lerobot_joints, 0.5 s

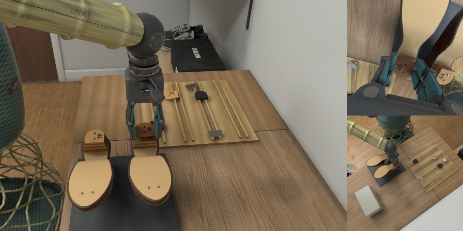R joints 152 39 30 118 -52 -64 125, 623 -241 160, 0 0 -100, -99 -17 0, 46. Torso joints 443. Base. Camera 694 -889 655, -1 82 -58, 100 3 3
{"j1.pos": 152.3, "j2.pos": 38.5, "j3.pos": 29.5, "j4.pos": 118.3, "j5.pos": -52.4, "j6.pos": -63.8, "j7.pos": 125.4, "grip.pos": 41, "t1.pos": 442.5, "forward.pos": 0.0, "left.pos": 0.0, "turn_left.pos": 0.0}

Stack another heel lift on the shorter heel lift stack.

{"j1.pos": 151.8, "j2.pos": 38.4, "j3.pos": 29.0, "j4.pos": 118.6, "j5.pos": -52.9, "j6.pos": -62.7, "j7.pos": 125.6, "grip.pos": 32, "t1.pos": 442.5, "forward.pos": 0.1, "left.pos": 0.0, "turn_left.pos": 0.0}
